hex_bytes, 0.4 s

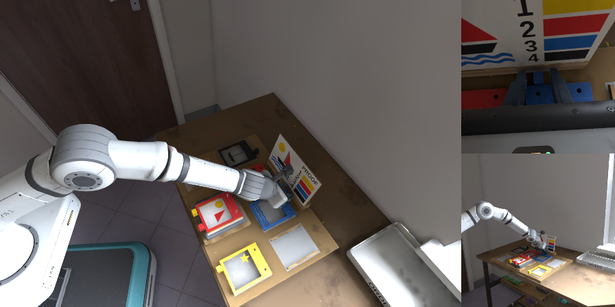R 177 740 386, 59 75 30, 45 0 -89, 33. Base. Camera 1548, 0 81 59, 100 0 0

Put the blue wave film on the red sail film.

8088007FE800800800FD7800800800
